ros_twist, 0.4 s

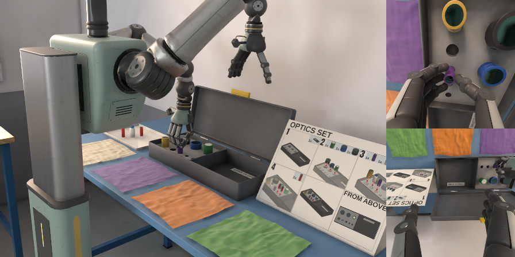R 502 -249 409, 0 0 -100, 0 100 0, 126, tips 0 -75 145, 23 74 147, 0 74 147, -23 74 147. L 449 49 91, -7 1 -100, 100 -5 -7, 17, tips 0 16 145, 23 -12 145, 0 -19 147, -23 -11 145. Base. Camera -597 -1107 647, 66 69 -30, 73 -69 2

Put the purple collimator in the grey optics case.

right_twist: {linear: {x: 0.000, y: 0.000, z: 0.000}, angular: {x: 0.00, y: 0.00, z: 0.00}}
right_gripper: {position: 0.126}
right_thumb: {thumb_x: 0.000, thumb_y: 0.000, thumb_z: 0.000}
right_index: {index_x: 0.000, index_y: 0.000, index_z: 0.000}
right_middle: {middle_x: 0.000, middle_y: 0.000, middle_z: 0.000}
right_ring: {ring_x: 0.000, ring_y: 0.000, ring_z: 0.000}
left_twist: {linear: {x: 0.000, y: 0.000, z: -0.021}, angular: {x: 0.00, y: 0.00, z: 0.00}}
left_gripper: {position: 0.002}
left_thumb: {thumb_x: 0.000, thumb_y: 0.002, thumb_z: 0.002}
left_index: {index_x: 0.000, index_y: 0.000, index_z: 0.000}
left_middle: {middle_x: 0.000, middle_y: 0.000, middle_z: 0.000}
left_ring: {ring_x: 0.000, ring_y: 0.000, ring_z: 0.000}
cmd_vel: {linear: {x: 0.000, y: 0.000}, angular: {z: 0.000}}
